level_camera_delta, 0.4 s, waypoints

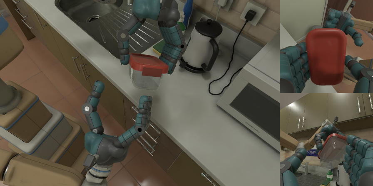R -38 431 259, 28 -53 80, 94 0 -33, 107, tips 0 -68 181, 43 65 183, 14 65 183, -14 65 183, -43 65 183. L 29 403 371, -14 78 -61, -98 -21 -4, 92, tips 0 60 180, 43 -57 184, 14 -57 184, -14 -57 184, -43 -57 184. Camera 757, 2 84 54, 100 -2 0

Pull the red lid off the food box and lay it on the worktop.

R500500500500500500501t500499500i500501500m500501500r500501500l500501500 L472456473480533484485t500476498i500512500m500511500r500512500l500511500
